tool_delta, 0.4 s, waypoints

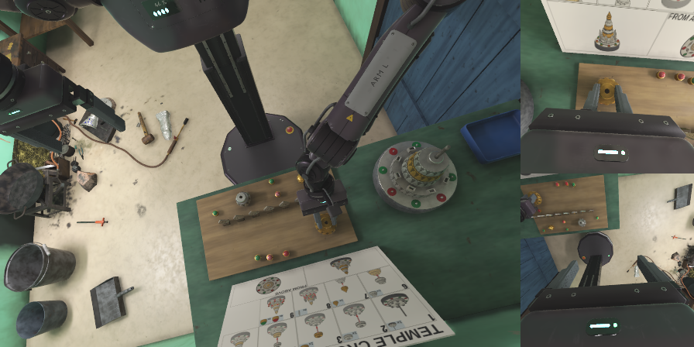R -358 322 197, 0 100 0, -97 0 -24, 110. L 41 712 95, 12 87 -49, -97 0 -23, 27. Base. Camera 778, -18 93 32, 98 19 0

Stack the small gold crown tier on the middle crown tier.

R499499500500500500500 L547412376500500500473 B500500500
